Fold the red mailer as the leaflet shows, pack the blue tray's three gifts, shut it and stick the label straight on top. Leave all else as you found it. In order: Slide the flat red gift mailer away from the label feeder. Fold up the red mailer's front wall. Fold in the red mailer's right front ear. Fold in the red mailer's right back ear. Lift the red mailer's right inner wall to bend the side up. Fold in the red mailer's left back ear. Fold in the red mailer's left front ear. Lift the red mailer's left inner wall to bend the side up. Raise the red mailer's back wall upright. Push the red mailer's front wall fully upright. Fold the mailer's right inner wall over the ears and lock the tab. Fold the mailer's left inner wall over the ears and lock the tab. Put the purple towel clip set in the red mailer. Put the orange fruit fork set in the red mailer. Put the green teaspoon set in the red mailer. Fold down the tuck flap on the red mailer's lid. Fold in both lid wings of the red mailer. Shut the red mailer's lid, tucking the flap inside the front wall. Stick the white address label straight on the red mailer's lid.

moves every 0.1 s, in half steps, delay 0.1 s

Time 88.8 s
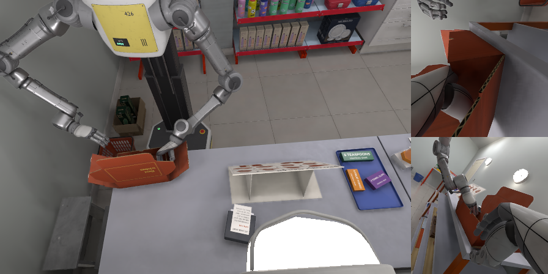C558 R344752403550583477577445467030t515528634i525573636m506574635r489575631e267650451 L432763366507557418600500508000t517457633i524444634m507443635r489444631e517706459

R416504442495502484500 Lt504466482
R421504433493504484500 Lt504466482
R440504422493504486500 Lt504466482
R466506414495502488500e543548455 Lt504466482
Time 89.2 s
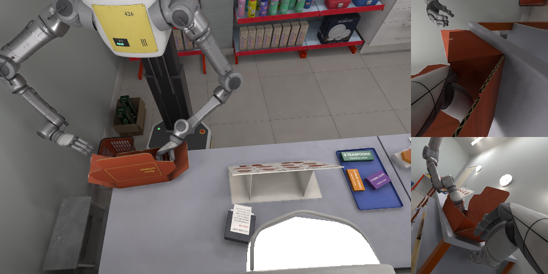C558 R325752390559576472569435468030t515528634i525573636m506574635r489574631e269652446 L432763366507557418600500508000t517457633i524444634m507443635r489444631e518706459

R489508403495502490500 Lt504466482
R503508394496502494500 Lt504466482
R506506419496502496500 Lt504466482
R507504461 Lt504466482
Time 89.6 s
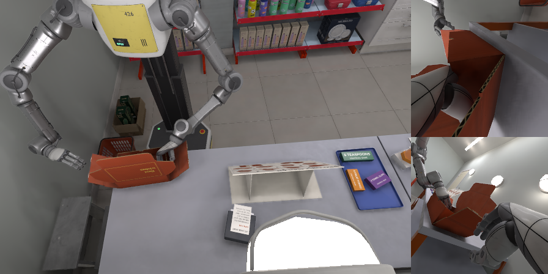C558 R322753370564571470564430470030t515528634i525573636m506574635r489574631e280662437 L432763366507557418600500508000t517457633i525444634m507443635r489444631e518706459

Lt504466482
Lt504466482
Lt504466482
Lt504466482
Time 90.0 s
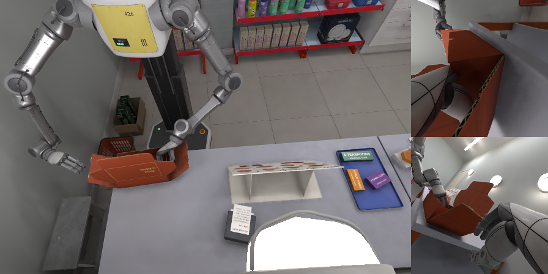C558 R322753367564571469564429470030t515528634i525573636m506574635r489574631e283666435 L432763366507557418600500508000t517457633i525444634m507443635r489444631e518707459

R506498500 Lt504466482
R508498497 Lt504466482
Lt504466482
Lt504466482
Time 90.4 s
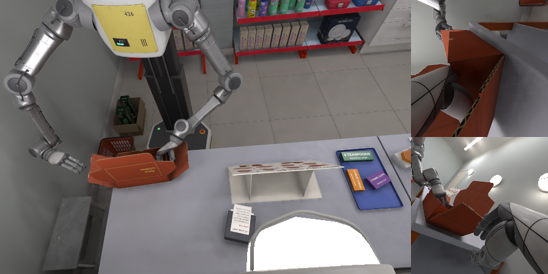C558 R323753367564571469564429470030t515528634i525573636m506574635r489574631e283665435 L432763366507557418600500508000t517457633i525444634m507443635r489444631e518707459

Lt504466482
Lt504466482
R506498500 Lt504466482
R531494492500498500500 Lt504466482
R563488480500494500500e516488473 Lt504466482
R581478476502488504500 Lt504466482
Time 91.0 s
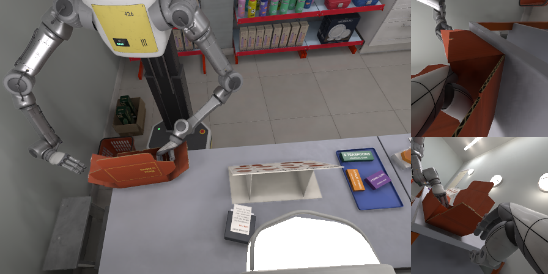C558 R325753366564571470564429470030t515528634i525573636m506574635r489574631e283665434 L432763366507557418600500508000t517457633i524444634m507443635r489444631e518707459

R583472478502484506500 Lt504466482
R569466487503478512500 Lt504466482
R556462494505472518500 Lt504466482
R546460499506472524500 Lt504466482
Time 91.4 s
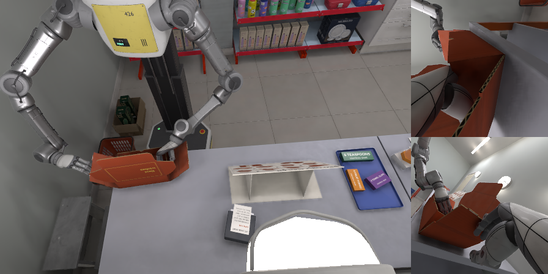C558 R341748362564574478570433477030t515528634i525573636m506574635r489574631e286659426 L432763366507557418600500508000t517457633i525444634m507443635r489444631e517706459

R542464501506474528500 Lt504466482
R540466503506476530500e509438463 Lt504466482
R540468503506476530500e516440465 Lt504466482
R540472505504478530500e520446465 Lt504466482
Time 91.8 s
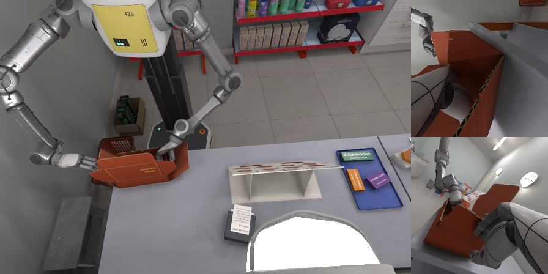C558 R350742363551585492585448489029t515528634i525573636m506574635r489574631e287645418 L432763366507557418600500508000t517457633i525444634m507443635r489444631e518707459

R542474505502478532500e524446466 Lt504466482
R545478507500480532500 Lt504466482
R545480507498480532500 Lt504466482
R549490507500484530500e541462463 Lt504466482
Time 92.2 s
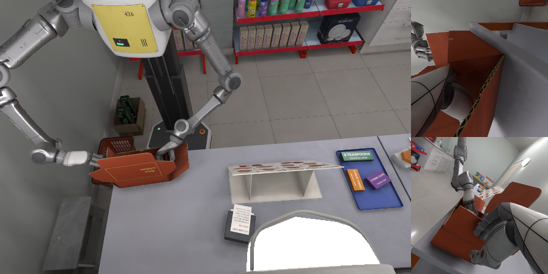C558 R357737364531595500595469503029t515528634i525573636m506573635r489574631e292633411 L432763366507557418600500508000t517457633i525444634m507444635r489444631e517707459

R553502506500486524500m501501501 Lt504466482
R553518506 Lt504466482
R544532505m501503501 Lt504466482
R532546502502500494500 Lt504466482
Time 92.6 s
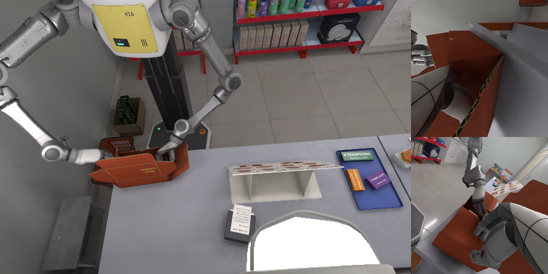C558 R367738365515599501598485512028t515528634i525573636m507571635r489574631e300628405 L432763366507557418600500508000t517457633i525444634m507443635r489444631e518707459

R522552502501500488500m500504501 Lt504466482
R512540501m500503501 Lt504466482
R504520502500500496500i500502500 Lt504466482
R502508500 Lt504466482
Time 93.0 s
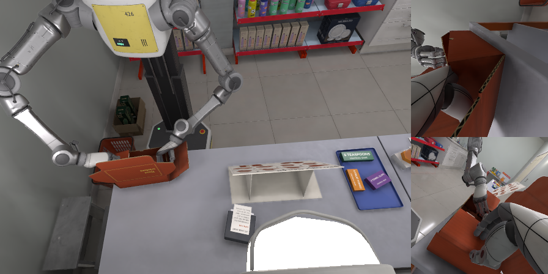C558 R372746366520598502597480512029t515528634i525572635m507574635r489574631e303639404 L432763366507557418600500509000t517457633i525444634m507443635r489444631e518707459

Ri500502500 Lt504466482
Rm499502501 Lt504466482
R500504498m499502501 Lt504466482
R503518492490500503500 Lt504466482
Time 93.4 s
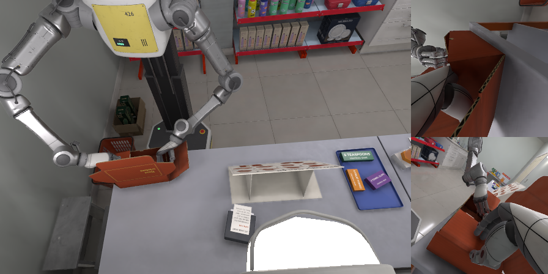C558 R372747366521598502597479513030t515528634i525573635m507574635r489574631e303639404 L432763366507557418600500508000t517457633i525444634m507443635r489444631e517707459

R507534483480502505500i499501501 Lt504466482
R509542483474502506500 Lt504466482
R507542483470502504500m500499500 Lt504466482
R505536486466500500500i500498500 Lt504466482
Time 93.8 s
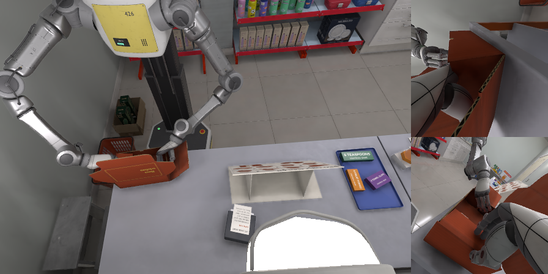C558 R373751363518598491598483514033t515527634i525576636m506576636r489574631e302644406 L432763366507557418600500508000t517457633i525444634m507443635r489444631e517707459

R501530488464502501500m500498499 Lt504466482
R501526488464502501500i500497499 Lt504466482
R501524488464504503500t500503500 Lt504466482
R501522488464506505500i500497500 Lt504466482
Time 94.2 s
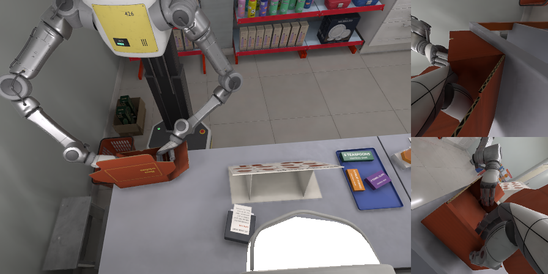C558 R374757360518593469598487517033t514526634i525575636m506574635r489574631e297654414 L432763366507557418600500508000t517457633i525444634m507443635r489444631e517707459

R503520488464506507500t501504500 Lt504466482
R503520488467508508500i500497500 Lt504466482
R503518488469508510500 Lt504466482
R499512492478506508500t501504499 Lt504466482
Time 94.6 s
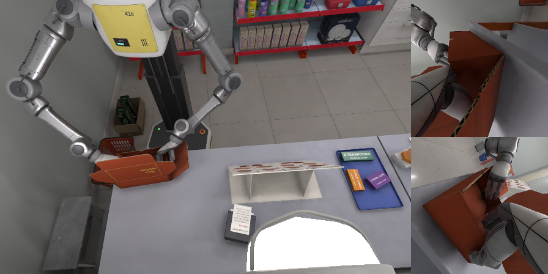C558 R374760357512584447599496515031t515527635i525574636m506574635r489574631e293668425 L432763366507557418600500509000t517457633i525444634m507444635r489444631e517707459

Lt504466482
Lt504466482
Lt504466482
Rt500501500m500499500r500498500 Lt504466482
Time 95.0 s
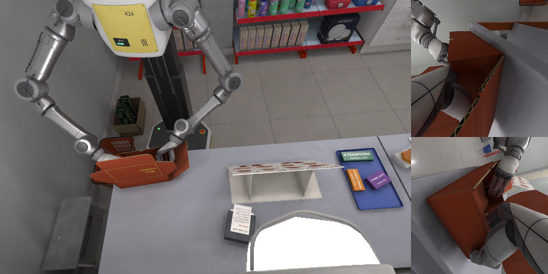C558 R374761356508579439599500513029t515528634i525573636m506574635r489574631e293674430 L432763366507557418600500509000t517457633i525444634m507444635r489444631e517707459

R498502498500504502500t500500501i500499500m500495500r500495500 Lt504466482
R496504498498506506500r500495500 Lt504466482
R496504498498504506500m500495500r500495500 Lt504466482
R494502496498504506500t500500499m500495500r500495500 Lt504466482
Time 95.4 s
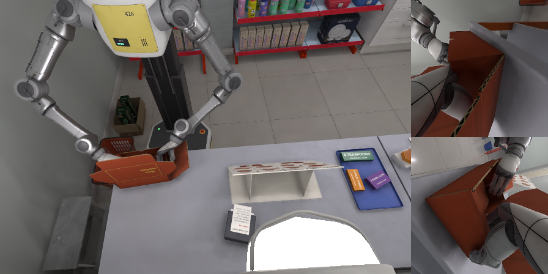C558 R374761356505579438599502511028t515527635i525573636m506570635r489570631e293674430 L432763366507557418600500509000t517457633i525444634m507444635r489444631e517707459

R494502496500500498500m500495500r500495500 L500510502496502500500t504466482
R492502497501494492500t501515496i499493498m500497498r500498500 L502506502498502500500t504466482
R490502497501490488500t503529491i498485495m500494496 L500504500498502500500t504466482
R492500499501488486500t505539484i497478492m500490495 L500502500500502500500t504466482
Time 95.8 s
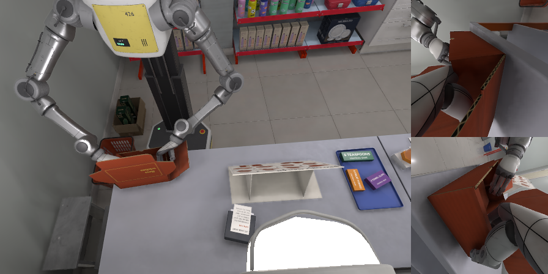C558 R373762355508579439599500513020t516533633i525571635m506567635r489565631e292674431 L433763366507558419600500509000t517457633i525444634m507444635r489444631e518706458

R494498500503488486500t503533485i498481493m500490495 L502500502502500500500t504466482
R498496502503488486500t502527488m500490496r500499500 L502498502502500502500t504466482i496519491r500504498
R498496502501490486500t501523490i499485495m499489496r500498500 L502498502502502502500t504466482
R498498502501490486500t501524489i498484494m499488496r500497500 L502496502504502500500t504466482i496520490
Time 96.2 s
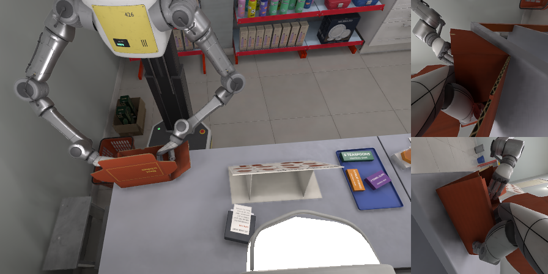C558 R372761355521578441597490521004t518544631i525564633m507564633r489566632e292674431 L433763366507560420600500509000t518456633i525443635m507444635r489445631e520704456

R498500504495492488500t501525489i498483494m499487495r500493497 L500498502502500500500t504466482
R498502504489494491500t501526488i497482493m499486494r500492497 Lt504466482
R497502508485496493500t501526488 Lt504466482r500503499
R498502506485496493500t500526488r500494498 Lt504467482
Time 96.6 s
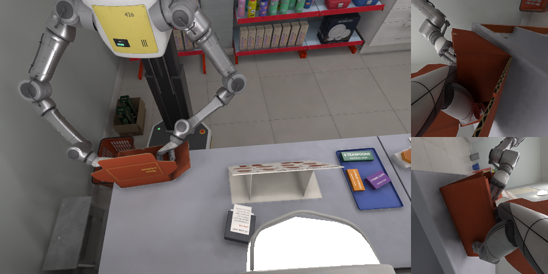C558 R372762355531573440595483527003t518544631i525563634m506563635r489564632e293677434 L433762366506562422600500508000t518456633i523442635m507444635r489445631e521703453

R498508506485496493500t500527487 L500500502t504467483
R498514504485496493500t500527487r500493497 Lt504467483
R498514504490496495500t500527487 Lt504467483r500504498
Rt499527487 Lt504467483
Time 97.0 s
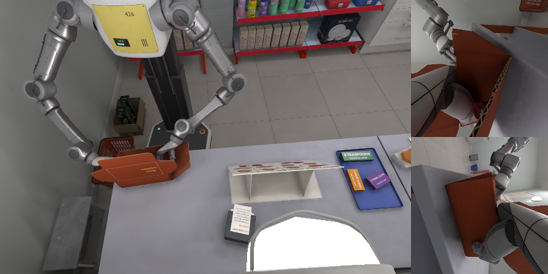C558 R372762355534568435594482530003t518543632i524562634m505563635r488564632e293682438 L433762366506562421600500508000t518456633i523442635m507443635r489445631e521703454

R496512504t499527487 Lt504467483
Rt499527488 Lt504467483
Rt499522491i499487495m500490495r500494498 Lt504467483
R494514506490496503500t499508497i500495498m500496498r500498499 Lt504467483
R492518505489496509500t500500499i500501500m500501500r500501500 Lt504467483
